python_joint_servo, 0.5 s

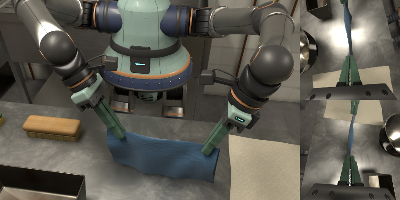R joints 122 10 -121 61 -30 61 -53, 558 25 137, 13 52 -85, 99 -8 10, 2. L joints 120 29 -121 50 -42 87 -81, 575 225 136, 6 -35 -94, -99 9 -10, 2. Torso joints 239. Camera 986 155 608, -76 -11 -65, -14 99 0
right.servo_j([2.136, 0.178, -2.118, 1.065, -0.516, 1.068, -0.918])
right.gripper.move(0.002)
left.servo_j([2.098, 0.512, -2.106, 0.875, -0.740, 1.523, -1.408])
left.gripper.move(0.002)
torso.move(0.239)

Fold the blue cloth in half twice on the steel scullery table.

right.servo_j([2.091, 0.143, -2.072, 0.885, -0.521, 1.184, -1.068])
right.gripper.move(0.000)
left.servo_j([2.147, 0.526, -2.105, 0.935, -0.754, 1.464, -1.297])
left.gripper.move(0.000)
